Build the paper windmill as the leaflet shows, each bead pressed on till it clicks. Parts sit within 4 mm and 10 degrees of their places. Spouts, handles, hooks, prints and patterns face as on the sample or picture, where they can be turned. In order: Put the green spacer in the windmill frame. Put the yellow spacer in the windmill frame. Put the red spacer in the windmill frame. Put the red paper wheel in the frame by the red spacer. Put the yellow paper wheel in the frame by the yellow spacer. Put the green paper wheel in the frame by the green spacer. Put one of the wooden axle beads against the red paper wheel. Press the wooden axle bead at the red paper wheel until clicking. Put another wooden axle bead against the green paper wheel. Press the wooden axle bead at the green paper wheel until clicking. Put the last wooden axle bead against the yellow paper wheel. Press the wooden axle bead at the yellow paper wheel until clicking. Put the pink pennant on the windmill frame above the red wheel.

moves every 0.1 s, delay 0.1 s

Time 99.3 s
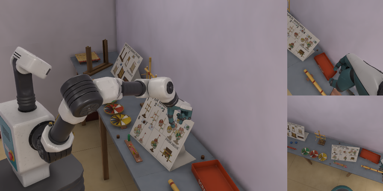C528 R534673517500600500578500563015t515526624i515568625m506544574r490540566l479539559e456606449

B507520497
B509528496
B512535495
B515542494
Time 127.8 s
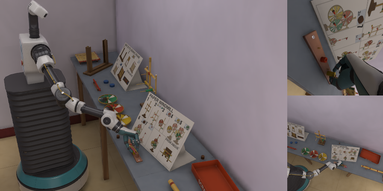C528 R488776608526571435593499537006t515531624i516562625m506543574r490540566l478539559e383724665

Rt500506499i501495499m500500499r500500499l501500499
Rt501510497i502491497m500500497r500500497l501500497
Rt500508497i501492497
Rt501508497i501491497m500500497r500500497
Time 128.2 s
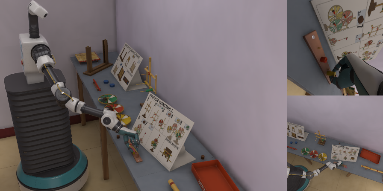C528 R488776608526571435593499537002t515535624i516559625m507544572r490540564l479539558e383724665

Rm500500497r500500497l501500498
Rm500500497l501501498
Rt500505499i500496499m500500497r500500497l500500498
Rm500500497r500501498l500500498
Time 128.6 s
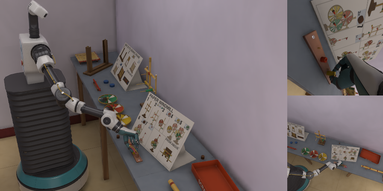C528 R488776608526571435593499537002t515534624i516558625m507544569r490540561l479540555e383724665

Ri501496499l500501498
Rt501505499l500501499
hold
hold
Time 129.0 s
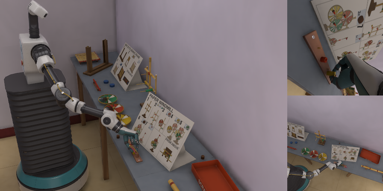C528 R488776608526571435593499537002t515534624i516559625m507544566r490541559l479541553e383724665

hold
hold
hold
hold
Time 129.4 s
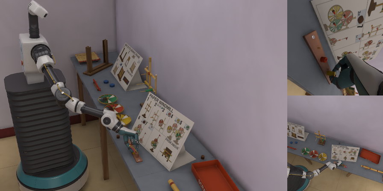C528 R488776608526571435593499537002t515534624i516559625m507544566r490541559l479541553e383724665

hold
hold
hold
hold
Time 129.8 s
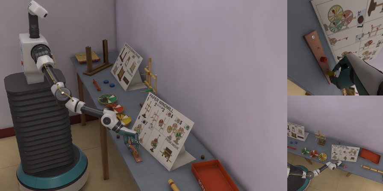C528 R488776608526571435593499537002t515534624i516559625m507544566r490541559l479541553e383724665

hold
hold
hold
hold
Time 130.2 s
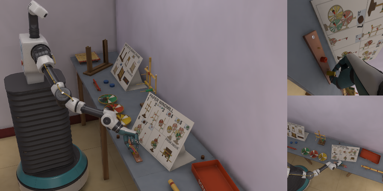C528 R488776608526571435593499537002t515534624i516559625m507544566r490541559l479541553e383724665

hold
hold
R497490502
R498481503
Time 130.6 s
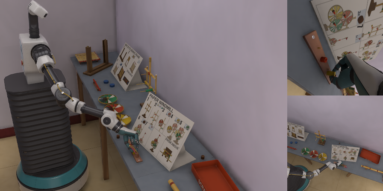C528 R488776608526571435593499537002t515534624i516559625m507544566r490541559l479541553e383724665

R500469509
R502463519
R504461535
R505466550
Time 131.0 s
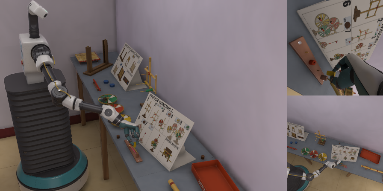C528 R490764612526571435593500537002t515534624i516559625m507544566r490541559l479541553e380718659

R503472560502502499500
R501476562505504497500t501506499i500495499r499501500
R498482555511508495500i501494498r499501499
R496485547516512493500t502507498i501492498m500501499
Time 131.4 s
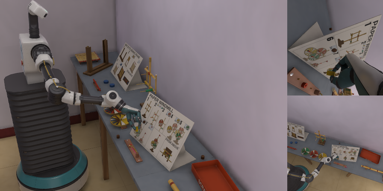C528 R492754636526573437594496533002t516534624i516559626m507544566r490541559l479541553e377712654

R495488542518515491500t502508498i501491497m500501498r500501498l500501499
R494488541519516491500t502510497i501491497l500501498
R494490540519515491500t501511496i502489496m500500498r500501498
R493490540519515491500t500510497i501491497
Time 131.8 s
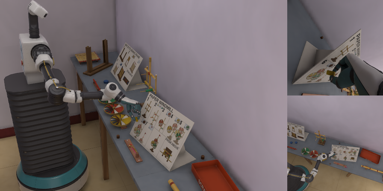C528 R490750653524584451597478510002t517535624i516558625m507545564r490542557l478542552e376713655

R492491540520515491500t500505498i501495498
R491491540520515491500t500504499i500496499m500500501r500500501l501500501
R490492540520514491500l501499501
R489493540520514492500m500500502r500499502l501499502
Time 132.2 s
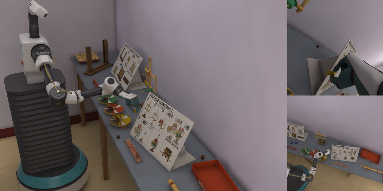C528 R488748670527591470593467483003t516534624i516559625m507545564r490542557l478542552e377720658

R489493540519515492500
R489493541519515492500
R488494542520515491500i501494498m500500501
R488494541520514492500i501495499
